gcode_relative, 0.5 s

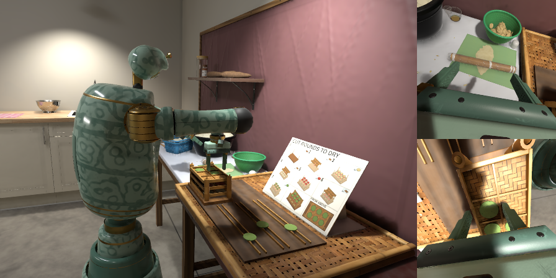R 429 15 165, -1 -1 -100, -100 0 1, 66. L 461 403 203, 77 4 -64, 5 -100 -1, 110. Base. Camera -45 -1102 563, 35 91 -21, 93 -35 3

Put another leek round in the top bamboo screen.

T1 G91 G1 X14.7 Y-99.9 Z17.4
